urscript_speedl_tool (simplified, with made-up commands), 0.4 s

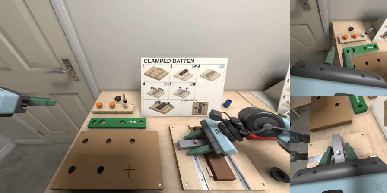R 169 375 162, -71 71 -1, -2 0 100, 42. L -350 238 255, 25 71 66, 93 0 -36, 24. Base. Head 0 40. Camera 422, 0 64 77, 100 0 0

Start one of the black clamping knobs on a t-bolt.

right: speedl(in_tool([0.061, 0.007, -0.071, -0.03, 0.00, 0.03]), a=5)
right: rq_move(157)
left: speedl(in_tool([0.019, 0.020, 0.062, 0.16, -0.19, -0.18]), a=5)
left: rq_move(199)
set_base([0.000, 0.000, 0.000])
set_head([0.00, 0.00])
